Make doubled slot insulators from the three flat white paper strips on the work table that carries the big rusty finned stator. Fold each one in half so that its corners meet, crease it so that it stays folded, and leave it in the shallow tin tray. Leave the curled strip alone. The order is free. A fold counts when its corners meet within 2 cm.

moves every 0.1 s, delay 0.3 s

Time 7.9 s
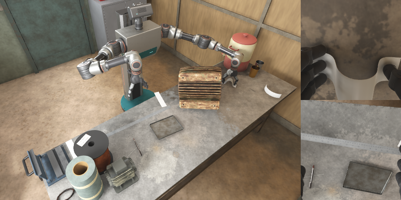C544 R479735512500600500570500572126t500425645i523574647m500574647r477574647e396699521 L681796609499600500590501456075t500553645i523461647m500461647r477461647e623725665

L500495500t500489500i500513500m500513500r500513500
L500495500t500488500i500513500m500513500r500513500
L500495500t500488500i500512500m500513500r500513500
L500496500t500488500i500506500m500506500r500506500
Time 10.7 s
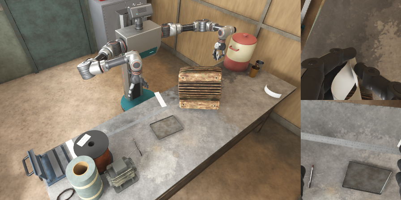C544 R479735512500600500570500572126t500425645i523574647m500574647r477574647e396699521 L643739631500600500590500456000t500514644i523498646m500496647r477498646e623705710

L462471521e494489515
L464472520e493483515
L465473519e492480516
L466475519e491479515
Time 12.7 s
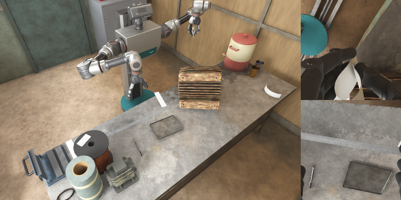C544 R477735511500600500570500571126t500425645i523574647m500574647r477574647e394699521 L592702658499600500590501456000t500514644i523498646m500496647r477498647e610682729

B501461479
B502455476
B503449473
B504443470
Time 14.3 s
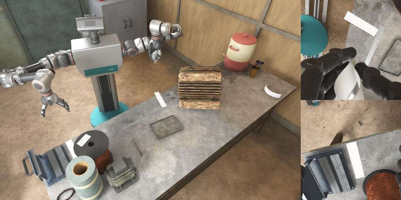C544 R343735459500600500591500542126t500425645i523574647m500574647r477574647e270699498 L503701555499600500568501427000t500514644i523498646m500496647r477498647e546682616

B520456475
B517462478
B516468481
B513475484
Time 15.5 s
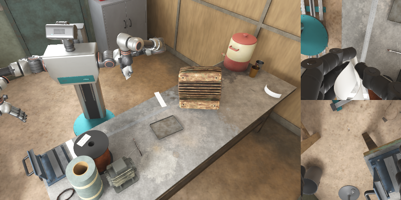C544 R292735445500600500596500528126t500425645i523574647m500574647r477574647e225699494 L464701517499600500557501418000t500514644i523498646m500496647r477498647e515682570

hold
hold
hold
hold
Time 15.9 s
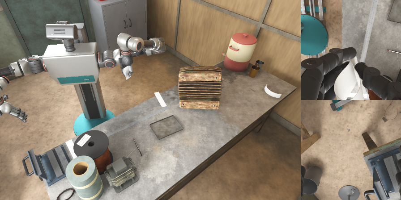C544 R292735445500600500596500528126t500425645i523574647m500574647r477574647e225699494 L464701517499600500557501418000t500514644i523498646m500496647r477498647e515682570

L514519487498501498500e505518496
L528537474496502497500e509535495
L534545469495502497500e508538499
L535545469494502496500e505532503
L533543470494502496500
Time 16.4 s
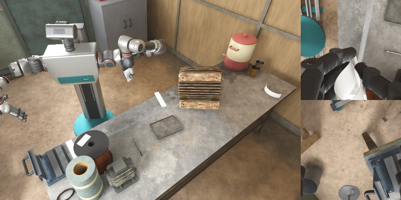C544 R291735445500600500596500528126t500425645i523574647m500574647r477574647e225699494 L470709511501600498556497417000t500514644i523498646m500496647r477498647e517689569

L532543470494502496500
L533544469494502496500
L535545469494502496500
L534545469493503496500
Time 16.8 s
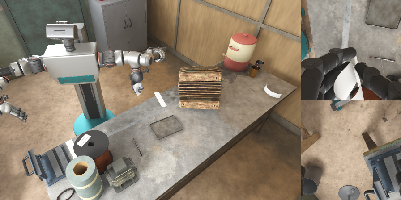C544 R292735445500600500596500528126t500425645i523574647m500574647r477574647e225699494 L484728497506599490553488416000t500514644i523498646m500496647r477498647e518701571

L533544469493503496500
L534544470494502496500
L534544469494502496500
L534544469493502496500
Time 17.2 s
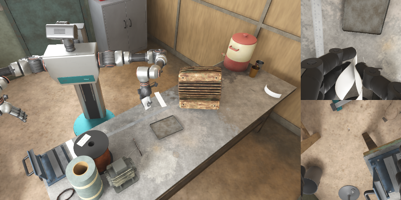C544 R292735445500600500596500528126t500425645i523574647m500574647r477574647e225699494 L499748484511598482549479415000t500514644i523498646m500496647r477498647e519706572

L533544470493502497500
L530540472493502497500e500501485
L527536475494502497500e500503484
L522527480495502498500e500504486
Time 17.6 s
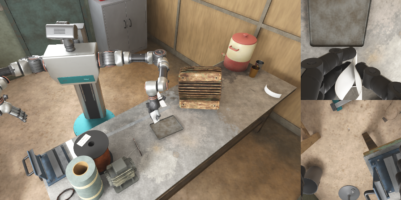C544 R292735445500600500596500528126t500425645i523574647m500574647r477574647e225699493 L514767470514595474545470416000t500514644i523498646m500496647r477498647e519705567

L515519486496501498500e500502490
L508510493e500502495
hold
hold
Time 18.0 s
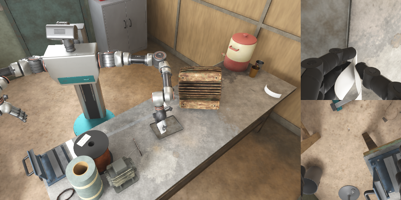C544 R292735444500600500596500528126t500425645i523574647m500574647r477574647e225699493 L523779461516593467542463417000t500514644i523498646m500496647r477498647e518706561

L500500500
hold
L500505503498502499500
L500514508494507497500
L500519511492508496500
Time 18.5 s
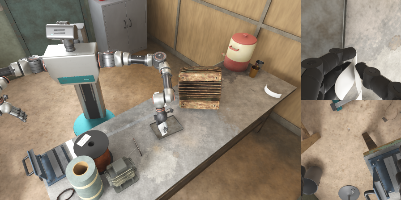C544 R292735445500600500596500528126t500425645i523574647m500574647r477574647e225699493 L524780461517593466542462417000t500514644i523498646m500496647r477498647e518706561

L499518510492505497500
L498516507
L497513505501500501500
L498510505506500503500
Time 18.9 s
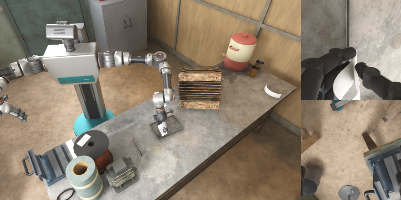C544 R292735445500600500596500528126t500425645i523574647m500574647r477574647e225699493 L524786464518589457533454418000t500514644i523498646m500496647r477498647e519710569

L499507504511500504500
L499506504515500505500
L498506504516500506500
L498505504516500507500
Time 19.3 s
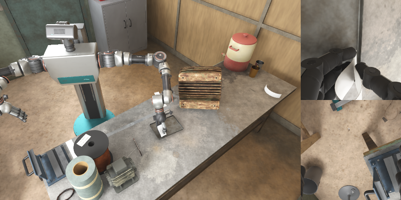C544 R292735444500600500596500528126t500425645i523574647m500574647r477574647e225699493 L523791467516591461533458416000t500514644i523498646m500496647r477498647e519710566

L498503504516500507500
L498502504516500506500
L499503503517500506500
L499503501517500506500
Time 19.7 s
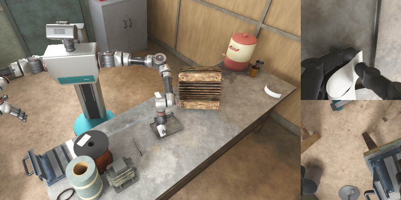C544 R292735444500600500596500528126t500425645i523574647m500574647r477574647e225699493 L522794469507598483536482409000t500515644i523498646m500496647r477498647e518708555

L500502500515500506500
L500501500511500504500
L500502501505500502500
hold
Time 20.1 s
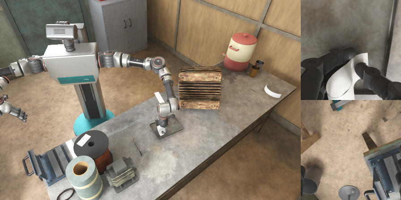C544 R292735444500600500596500528126t500425645i523574647m500574647r477574647e225699493 L522795470497600508536508407001t500514644i523498646m500496647r477497647e514708542

Lt500500501
hold
Li500492499m500492499r500492499
hold
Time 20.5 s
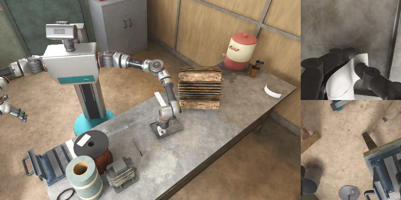C544 R292735445500600500596500528126t500425645i523574647m500574647r477574647e225699493 L521794471494599514536516408001t500514644i523498646m500496647r477497647e514708539

Li500481506m500481505r500482505
Li500481505m500481504r500481505
Li500481505m500481504r500481505
Li500480503m500480502r500480503
Li500480502m500480501r500480502
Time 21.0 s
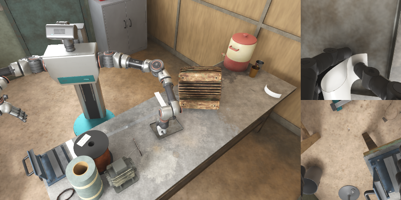C544 R292735445500600500596500528126t500425645i523574647m500574647r477574647e225699493 L521794471494599514536516408013t500513644i523485649m500483650r477485649e514708539

Li500480500m500480499r500480500
Li500480498m500480498r500480498
Li500480497m500480497r500480497
Li500480496m500480495r500480496
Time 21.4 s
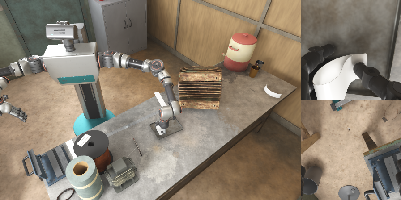C544 R292735445500600500596500528126t500425645i523574647m500574647r477574647e225699493 L521795471494599514536516408036t500513644i523462653m500459652r477462653e514708539

Li500482496m500483496r500480495
Li500486496m500487496r500484495
L501502500501499500500i500490497m500492498r500488496
L501503499505497502500i500492498m500494498r500493498
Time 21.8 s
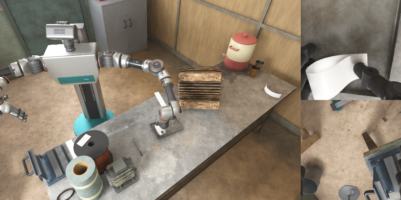C544 R292735445500600500596500528126t500425645i523574647m500574647r477574647e225699493 L521795471494599514536516408059t500513644i523438649m500436649r477438650e514708539

L502503498511495504500
L503503497512495505500
L502503499507497503500i500499500
hold
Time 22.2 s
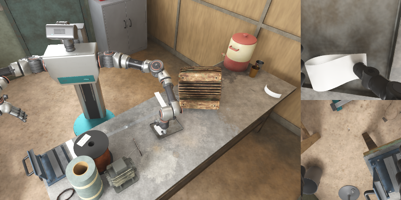C544 R292735445500600500596500528126t500425645i523574647m500574647r477574647e225699493 L521795471491598520538521410069t500512644i523425646m500425646r477424645e511709533

hold
hold
hold
L500501500500500500500
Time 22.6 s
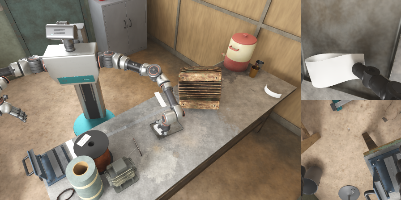C544 R292735445500600500596500528126t500425645i523574647m500574647r477574647e225699493 L522795470486595528541531414070t500511643i523423646m500423645r477423645e509711529

hold
L501501500
hold
hold
L503503500505497502500
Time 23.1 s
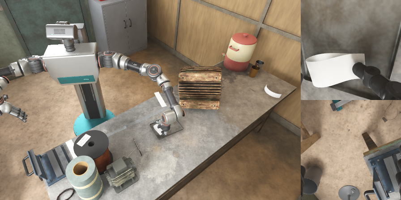C544 R292735445500600500596500528126t500425645i523574647m500574647r477574647e225699493 L522794470486595528540531414071t500512644i523423646m500423645r477423645e509710529

L505504499511495504500
L504504498513494506500
L502503499511495506500
L501503500507497503500
hold
